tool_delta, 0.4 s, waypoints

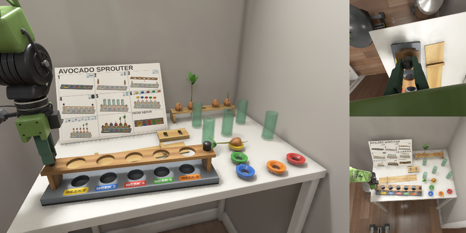R -320 307 427, 0 100 0, -32 0 95, 22. Base. Camera 402, 0 40 92, 100 1 0

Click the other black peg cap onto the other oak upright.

R500500516500500500489 B500500500
